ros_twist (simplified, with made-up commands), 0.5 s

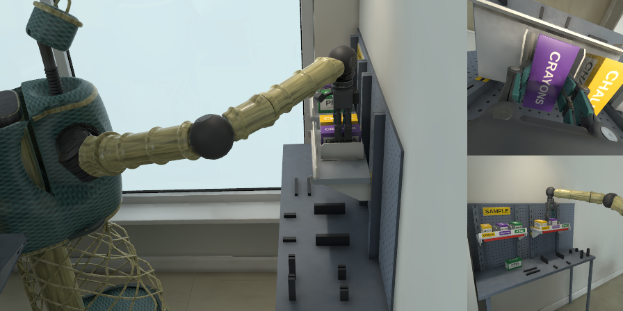R 826 -521 1141, 1 0 -100, 50 87 1, 55. Base. Camera -29 -1779 1898, 32 82 -48, 91 -40 -9

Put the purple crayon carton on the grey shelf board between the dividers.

twist: {linear: {x: 0.004, y: 0.002, z: -0.020}, angular: {x: 0.02, y: 0.01, z: 0.02}}
gripper: {position: 0.053}
cmd_vel: {linear: {x: 0.000, y: 0.000}, angular: {z: 0.000}}
